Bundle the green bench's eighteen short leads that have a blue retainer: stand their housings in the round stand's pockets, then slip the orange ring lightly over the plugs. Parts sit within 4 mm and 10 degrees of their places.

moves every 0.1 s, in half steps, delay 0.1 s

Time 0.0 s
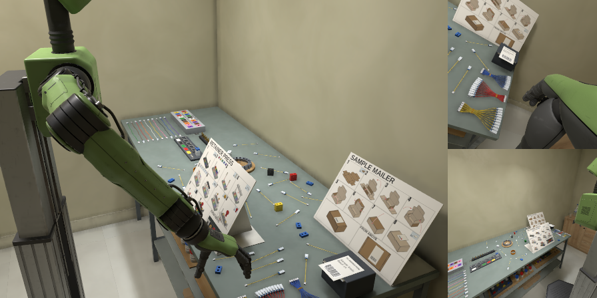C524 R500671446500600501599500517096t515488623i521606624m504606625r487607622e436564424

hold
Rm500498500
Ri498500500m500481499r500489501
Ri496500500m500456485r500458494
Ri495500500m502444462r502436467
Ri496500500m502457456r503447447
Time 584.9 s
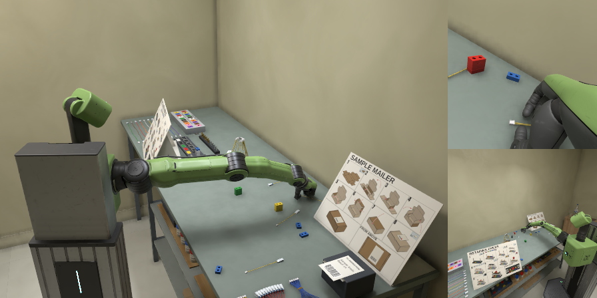C524 R588729632493596527580489558007t518531606i518563608m506543575r490540566e511662573

Rt500502500i501495500
Ri500495500
R500500500t500502500i500495500
Rt500503500i500495500
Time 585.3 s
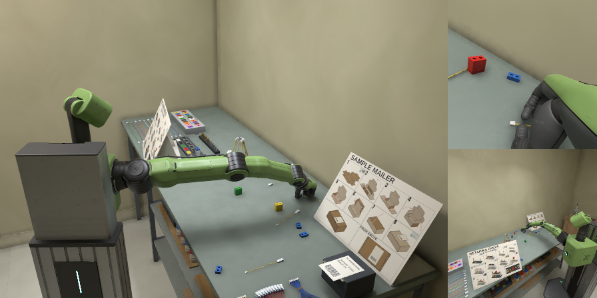C524 R588729633493596527580489559002t518534606i519557608m506543575r490540566e511662573

Ri501495500
Rt500503501i501496500
Rt500503501
Rt500503500i500498500
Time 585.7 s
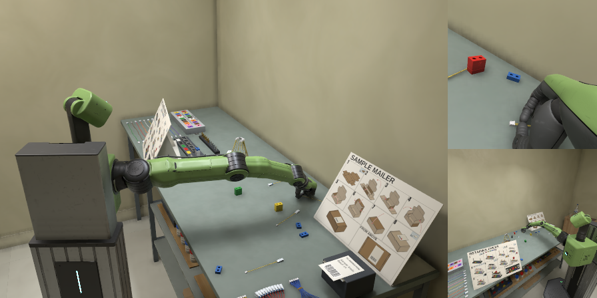C524 R588729633493596527580489559000t518537606i519552608m506543575r490540566e511662573

Rt500504500
Rt500505500
Rt500500499
Rt500501498i501497498m500500498r500500499
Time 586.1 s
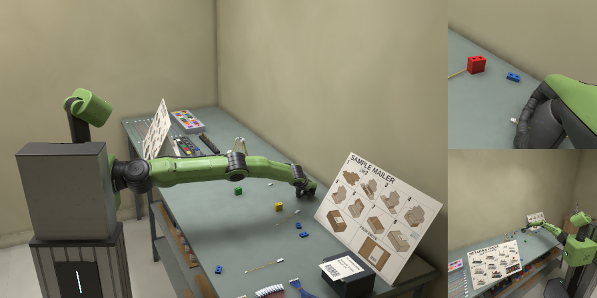C524 R588729633493596527580489559000t518540607i519552609m506543575r490540566e511662573

Rt500501498m500500497r500501498
Rr500500497
Rm500500498r500500498
R500496500500498500500r500500498
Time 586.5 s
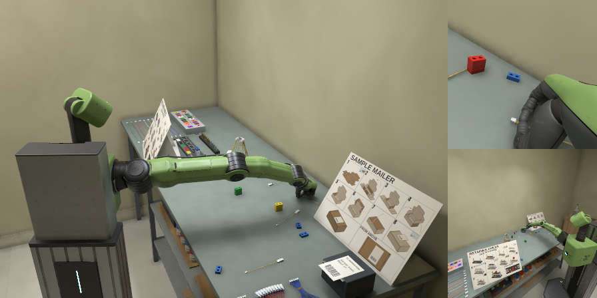C524 R588729633493596527580489559000t518539606i520551608m506543572r490540564e511662573

R500488500m500500499
R500482500501496501500m500500499
R499478501501494501500
R500472500501494501500
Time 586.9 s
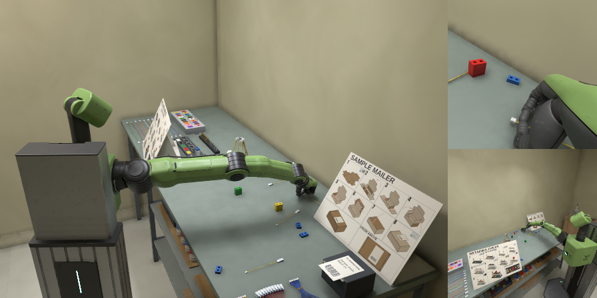C524 R588727633492596527579489561000t518539606i520551608m506544571r490541562e511662573

R500460500503492503500
R500444500503490503500
R500428500503488503500
R499422501504488501500
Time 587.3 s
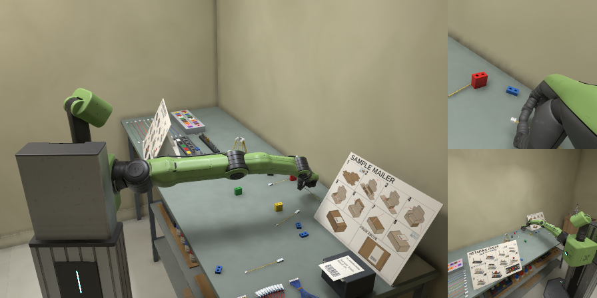C524 R588717633488595528575490565000t518539606i520551608m506544570r490541562e511661574

R497424500506490500500
R499442499504494501500
R499472499
R499494501500498500500
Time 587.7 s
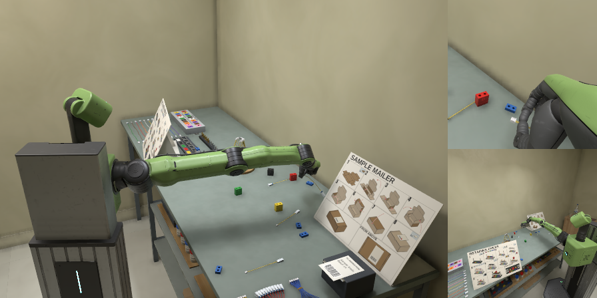C524 R588703633486594530571488570000t518539606i520551608m506544570r490541562e511658576

hold
R500500500
R500494500
R500482500e500484500
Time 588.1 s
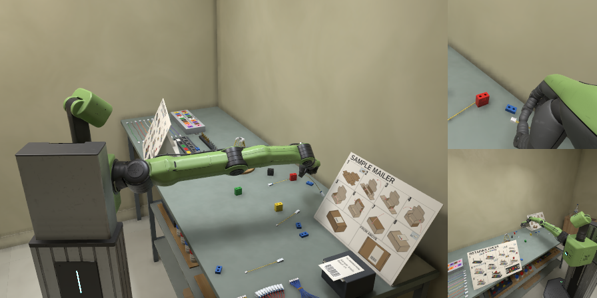C524 R588703633486594530570488570000t518539606i520551608m506544570r490541562e511658576

R500466500e500466500
R500456500e500456500
R499460499e501458499
R500474500e501470499
